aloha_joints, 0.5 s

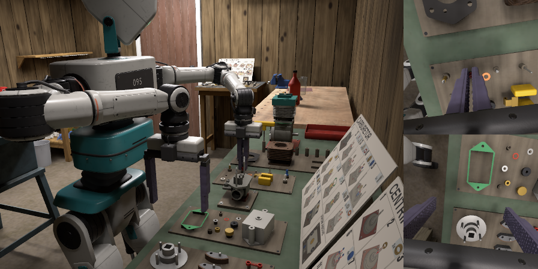R joints 98 54 -97 121 -86 87 -25, 385 -215 97, 0 0 -100, 100 2 0, 128. L joints 89 53 -100 111 -94 80 -30, 423 234 25, 0 0 -100, 100 3 0, 6. Torso joints 386. Base. Camera 732 -863 480, -38 88 -28, 92 39 -3
[1.555, 0.919, -1.752, 1.937, -1.649, 1.395, -0.520, 0.05, 1.706, 0.947, -1.692, 2.107, -1.507, 1.520, -0.442, 1.00, 0.386, 0.000, 0.000, 0.000]

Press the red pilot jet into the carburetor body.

[1.644, 0.931, -1.684, 1.956, -1.551, 1.504, -0.523, 0.00, 1.706, 0.948, -1.692, 2.108, -1.507, 1.520, -0.442, 1.00, 0.387, 0.000, 0.000, 0.000]
